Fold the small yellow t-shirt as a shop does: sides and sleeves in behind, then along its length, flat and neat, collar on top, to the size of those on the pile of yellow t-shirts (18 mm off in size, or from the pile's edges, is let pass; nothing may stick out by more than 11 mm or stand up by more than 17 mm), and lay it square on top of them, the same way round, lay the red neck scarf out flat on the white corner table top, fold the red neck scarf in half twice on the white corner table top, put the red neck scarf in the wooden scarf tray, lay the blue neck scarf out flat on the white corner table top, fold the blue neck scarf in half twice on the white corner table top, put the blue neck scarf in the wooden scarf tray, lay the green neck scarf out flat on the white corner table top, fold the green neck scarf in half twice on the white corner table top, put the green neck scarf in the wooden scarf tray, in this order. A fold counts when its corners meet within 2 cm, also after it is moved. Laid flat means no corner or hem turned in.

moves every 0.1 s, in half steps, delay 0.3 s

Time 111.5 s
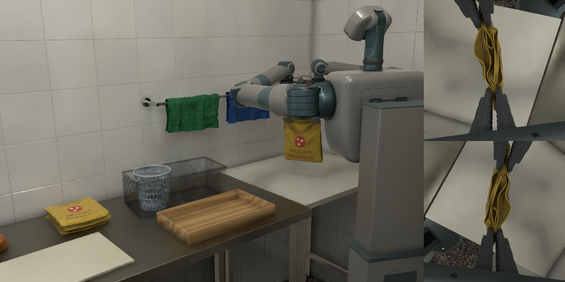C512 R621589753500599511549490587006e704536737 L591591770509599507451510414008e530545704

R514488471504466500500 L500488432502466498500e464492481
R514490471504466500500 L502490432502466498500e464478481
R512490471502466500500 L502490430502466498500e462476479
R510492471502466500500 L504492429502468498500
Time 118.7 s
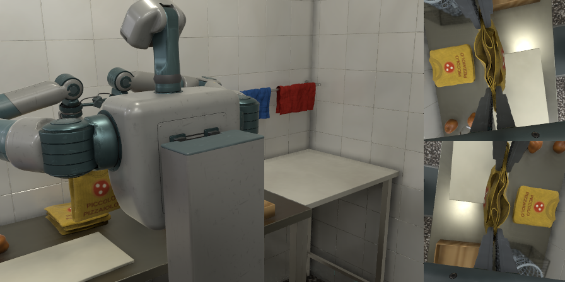C512 R412584607484598509439483577006e493534646 L385587586495598518561517423008e330538517

hold
hold
hold
hold
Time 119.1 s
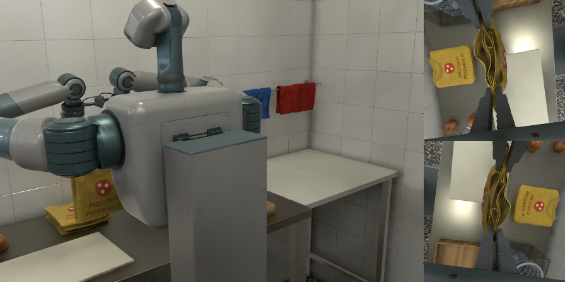C512 R413584608484598509439483577006e493534646 L386587586494598518561517423008e330538517

hold
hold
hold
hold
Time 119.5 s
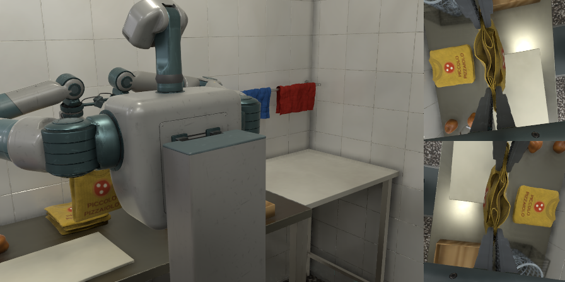C512 R412584608484598509439483577006e493534646 L386587586495598518561517423008e330538517

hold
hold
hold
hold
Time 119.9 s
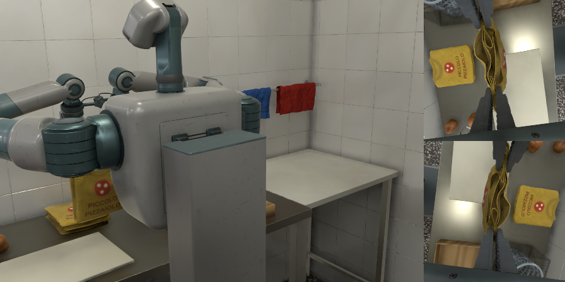C512 R413584608484598509439483577006e493534646 L386587586495598518561517423008e330538517

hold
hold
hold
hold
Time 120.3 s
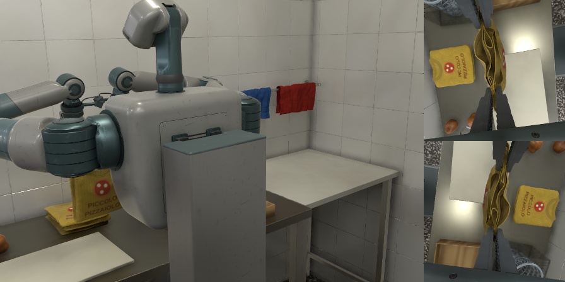C512 R413584608484598509439483577006e493534646 L386587586495598518561517423008e330538517

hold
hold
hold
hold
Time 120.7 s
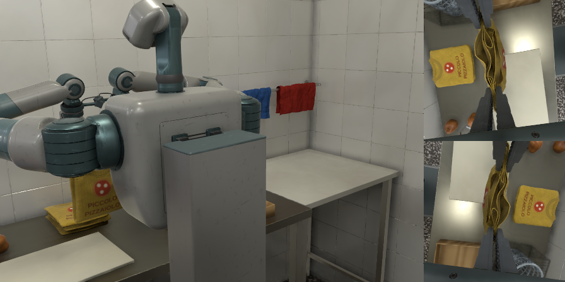C512 R413584608484598509439483577006e493534646 L386587586495598518561517423008e330538517

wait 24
R502506498e498510500 L502506498e502510500
R502520498e498526500 L502520498e502526500
R502540498e500544500 L502540498e500544500
R502558498e500560500 L502558498e500560500
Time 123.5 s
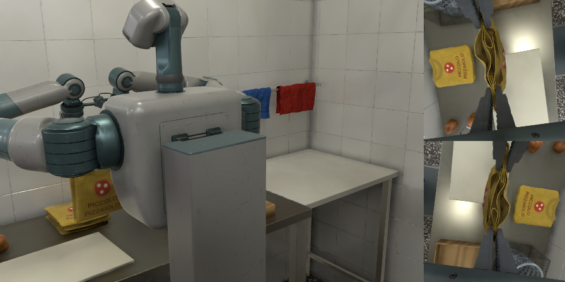C512 R413584608484598509439483577006e493534646 L386587586495598518561517423008e330538517

R502566498e500568500 L500566498e500568500
R502568498e500570500 L500568498e500570500
R502562498e500566500 L502560498e498566502
R502546498e498554498 L502546498e502552500
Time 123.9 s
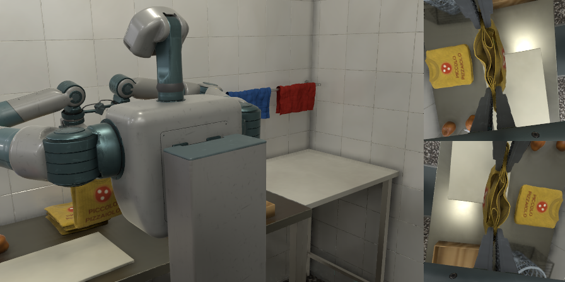C512 R413591608484598509439483577006e493540646 L386594586495598518561517423008e330544517

R502526498 L502526498e500532500
Le500516500
hold
hold
